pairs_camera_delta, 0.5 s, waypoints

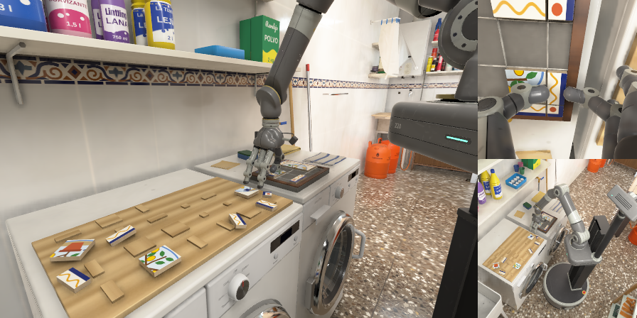R 112 54 896, 1 96 28, -66 22 -72, 19, tips 0 -23 158, 30 95 176, 0 19 161, -30 95 176. Base. Camera 324, -1 -96 -27

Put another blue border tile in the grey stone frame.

position x=+0 y=+1 z=+0 rotation rx=+0.3 ry=+0.0 rz=-0.2 grip=+6 thumb thumb_x=+0 thumb_y=-3 thumb_z=+0 index index_x=+0 index_y=+1 index_z=-1 middle middle_x=+0 middle_y=+3 middle_z=+0 ring ring_x=+0 ring_y=+1 ring_z=+0 | base forward=-1 left=+0 turn_left=+0.0
